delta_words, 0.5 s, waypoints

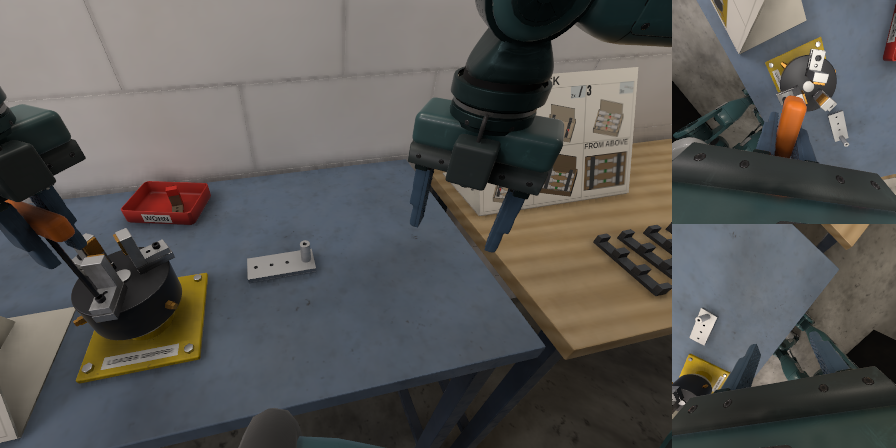R 127 231 260, 1 100 1, 87 0 -49, 70. L -276 230 228, 1 100 0, 39 -1 92, 18. Base. Head -10 41. Camera 456, 0 66 75, 100 0 0

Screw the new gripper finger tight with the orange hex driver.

R right 0 tipaway 0 L right 1 down 9 away 1 ccw 19 close 17 B500500500 E501500
